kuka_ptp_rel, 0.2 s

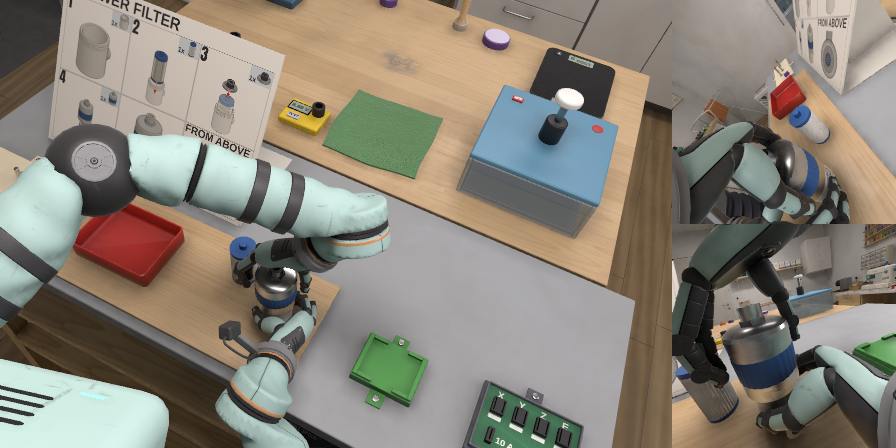R joints 32 6 -44 113 3 -90 139, 496 61 29, 50 69 -53, 81 -59 0, 44, tips 13 7 105, 18 63 105, 4 65 105. L joints 117 24 -105 72 -115 134 -57, 495 64 93, 0 0 -100, 33 -94 0, 70, tips 13 2 104, 17 -81 105, 4 -81 106. Torso joints 219. Base. Camera 126 -155 778, 58 22 -78, 47 -88 10

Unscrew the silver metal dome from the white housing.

R: GRIP(29.3)
L: PTP_REL {A1 2.55, A2 3.20, A3 -0.37, A4 11.80, A5 -4.32, A6 -10.38, A7 -8.17}
L: GRIP(70.1)
